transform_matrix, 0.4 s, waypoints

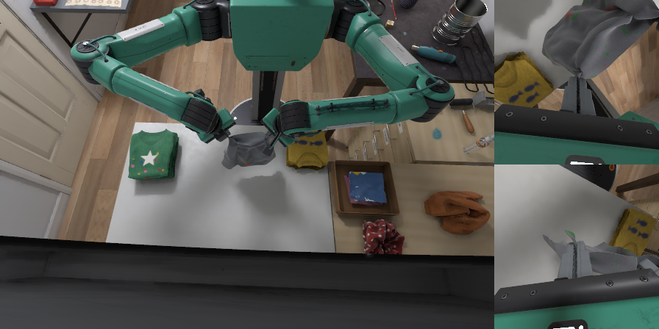R 468 -175 260, -29 22 -93, -47 82 33, 3. L 468 -23 258, -30 -22 -93, -61 -71 36, 2. Base. Camera 865 -86 970, -37 -2 -93, -2 100 -1
right matrix: -0.837 -0.466 -0.285 0.468 -0.530 0.820 0.217 -0.175 0.133 0.333 -0.934 0.260; gripper: 0.003
left matrix: 0.735 -0.610 -0.296 0.468 -0.674 -0.706 -0.217 -0.023 -0.076 0.359 -0.930 0.258; gripper: 0.002
base: 0.000 0.000 0.000

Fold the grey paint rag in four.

right matrix: -0.837 -0.466 -0.286 0.468 -0.531 0.819 0.217 -0.182 0.133 0.334 -0.933 0.260; gripper: 0.000
left matrix: 0.730 -0.615 -0.298 0.468 -0.679 -0.702 -0.215 -0.017 -0.077 0.359 -0.930 0.259; gripper: 0.001
